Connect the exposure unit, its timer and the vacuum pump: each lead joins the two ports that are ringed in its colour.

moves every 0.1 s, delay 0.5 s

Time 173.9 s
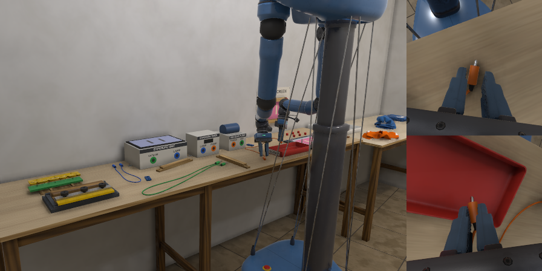C513 R622627744488596476462473411012e662559686 L590642704504591458400500491024e579553658

hold
hold
hold
hold
hold
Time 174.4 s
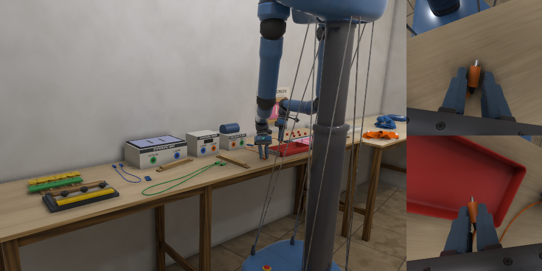C513 R622627744488596476462473411012e662559686 L590643704504591458400500491024e579552659

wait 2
R498489500502496502500 L498490500501502500500
R496475499504492503500 L496477502502504499500
R493461497506488504500 L494462505505507499500
R491450497508484506500 L491451508507509499500
R489448496511478507500 L489447515512511499500
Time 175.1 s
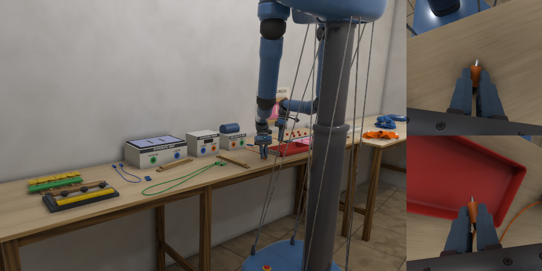C513 R622627744488596476463473411012e662559686 L590643704504591458400500492012e579552659

R486452496514472507500 L486446523517513500500
R485463497516469507500 L481451523519517501500
R485476497517467507500 L475459518519522502500
R485485498519466505500 L469470509516526505500
R485489497520467504500 L465481500513529509500
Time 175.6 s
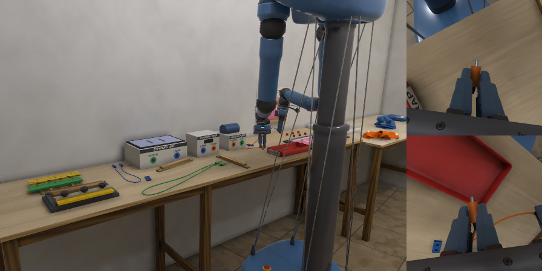C513 R617603743483598488496487401012e665558681 L585619710500597474400502509012e577556647

R486492497520467502500 L464490493510532512500
R486495497521467501500 L464494489506533514500
R486496497522468499500 L465496486503533516500
R487495498522469498500 L466496485501532518500
R487495498522469496500 L467493484499532519500
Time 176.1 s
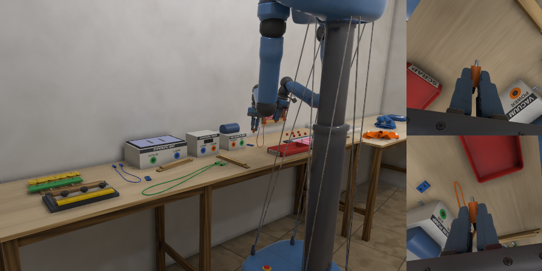C513 R609592741474596509555522420012e671557676 L570602716487599507416485552012e575558635

R487496498523470494500 L468491482496532520500
R485496497524471493500 L470489481494530521500
R484498496524471492500 L472488481493530521500
R482501496524472491500 L474488483491530522500
R478506495524473490500 L476490485490528523500
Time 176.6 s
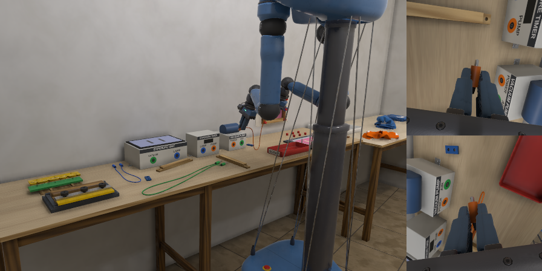C513 R602589740467590529588541474012e681555673 L552599708468592523464466587012e575558616

R470517493522475491500 L480498490488528522500
R463529491518479493500 L482507495486528521500
R461539491509487496500 L488525506486526516500
R461545492500495501500 L494545517488521509500
R461549496495500503500 L496554524490517504500
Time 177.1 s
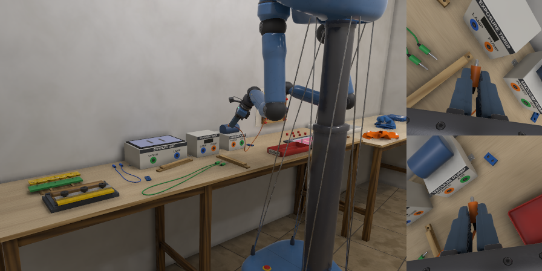C513 R591590737458576550587518546012e689554678 L536593698448578535536483592012e578555600

R462549501494501503500 L496555527492514501500
R465544512494501503500 L491549530494511500500
R471538523495501503500 L484540531495508500500
R479527523496501502500 L484527525497505499500
R488516517 L488515517499503499500
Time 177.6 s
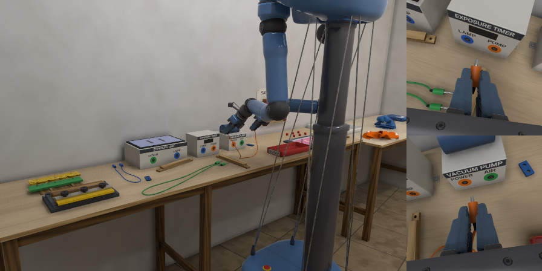C513 R571611733452572550579510561012e676557686 L531610703447575540569512571012e580556603

R495507510 L494506508
hold
hold
L500499499
hold
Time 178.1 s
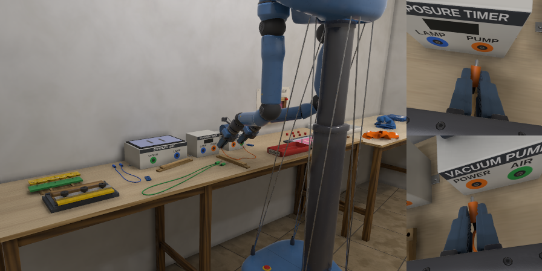C513 R556630743450574545579517559012e657559691 L523630718452578541579517559012e576559621

hold
hold
R500500501 L500500501
hold
hold
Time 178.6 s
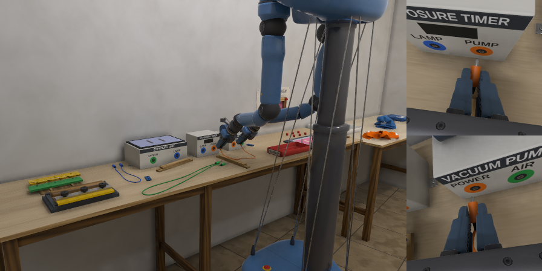C513 R556630743450574545579517559012e656559691 L523630718452578541579517559012e576559622

R499505502497499499500 L500506501494499496500
R499510504495499497500 L499511503489498492500
R498510504495499496500 L499510505489498492500
R498508504495499497500 L499508505491499494500
R497505504497500498500 L498505505494499496500
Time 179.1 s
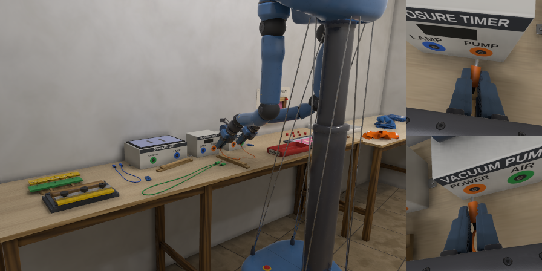C513 R556630743450574545579517559012e656559691 L523630718452578541579517559012e575559622

R498502503499500499500 L497502504497499498500
R498500503 L497500504498499499500
R497499504 L497500504
R496500505 L496500505500500500500
R496500506 L496500505
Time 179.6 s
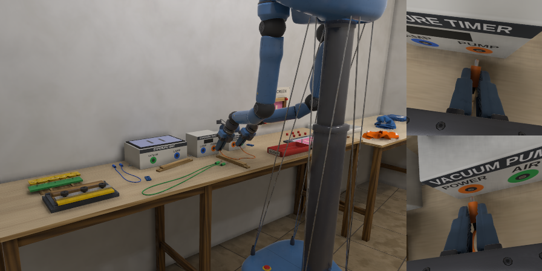C513 R555635746454580538579518559012e651558694 L522635721461589526579518558012e571558634

R496500506 L495499506
R495500507 L494499507
R494500509 L493500509
R492500511 L492500511
R491500513 L490500514
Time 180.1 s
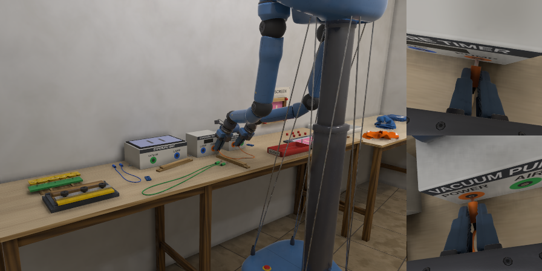C513 R553635748454580538579518559012e648558695 L521635723462589524579518559013e570558638

R490500514 L488500515
R491500513 L490500513
hold
hold
R494499509 L494500508
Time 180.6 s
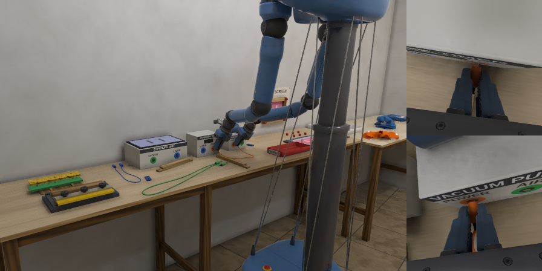C513 R552635749454581536579518559013e645557697 L519635725463590522579518558013e568557641

R497499505 L497500504
R499499501 L500500500
R502499498 L502500498
L502500498
hold
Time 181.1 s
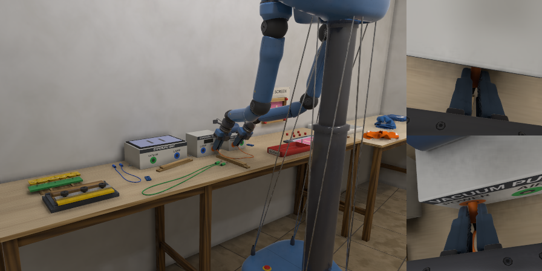C513 R552635749454581536579518559012e645557697 L519635725463590522579518558012e568557642

R502499499500500500500
hold
hold
R501499499500500500521 L501500499500500500521
R501499499
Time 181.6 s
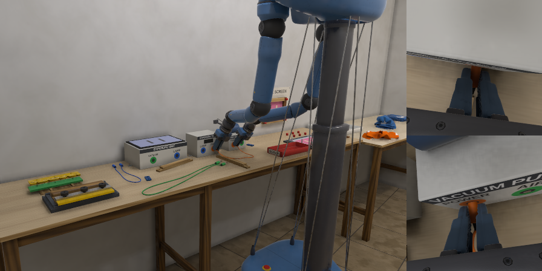C513 R552635749454580538579518559012e647558696 L519635725462589524579518559012e569558639

R501499500 L501500499
R501498499 L501498499
R503492497 L502492498
R505486494 L504486494
R507476490 L507476490501500500500
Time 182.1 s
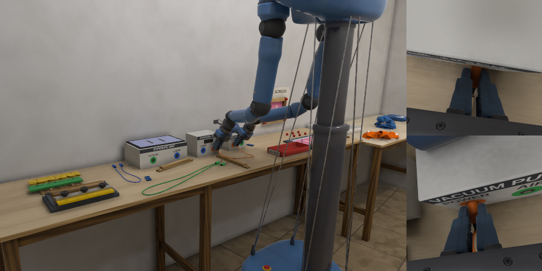C513 R552635749454580537579518559012e647558696 L520636724462589524579518559021e569558639

R509466487501500500500 L509466488502500500500
R511456486503501500500 L511456486505500501500
R513448485505502499504 L512448486508500502504
R513443484506502499500 L512443486510500503500
R513442485507502500506 L511441486511500503506
